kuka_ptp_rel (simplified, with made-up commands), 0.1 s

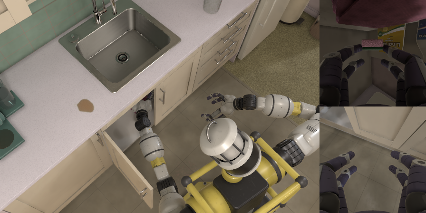R joints 22 70 -27 135 -126 53 -73, 641 -345 212, 54 41 -74, 61 -79 0, 125, tips 29 -75 235, 29 75 235, -29 75 235, -29 -75 234. L joints 39 -15 -5 66 -145 24 41, 1083 -29 150, 87 -46 -20, 47 88 5, 66, tips 29 45 235, 29 -47 235, -29 -44 234, -29 44 234. Torso joints 184. Camera 18 532 2141, 38 -27 -89, -54 -84 2

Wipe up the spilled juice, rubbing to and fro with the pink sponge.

R: PTP_REL {A1 -0.09, A2 0.00, A3 -0.02, A4 -0.04, A5 -0.05, A6 -0.08, A7 -0.01}
R: GRIP(125.0)
L: PTP_REL {A1 -0.47, A2 0.00, A3 0.82, A4 2.04, A5 -3.03, A6 1.16, A7 2.69}
L: GRIP(51.2)
